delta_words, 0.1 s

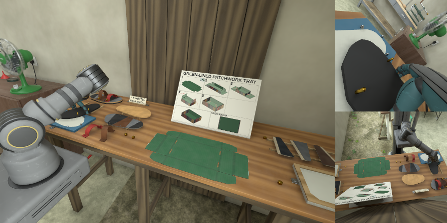R -512 472 903, 4 100 8, -88 0 48, 81, tips 13 -22 97, 18 101 97, 3 98 100. Base. Camera 486, 1 45 89, 100 -3 0

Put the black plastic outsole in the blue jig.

R right 1 up 3 tipaway 0t500514506i499486506m501493502 B500500500
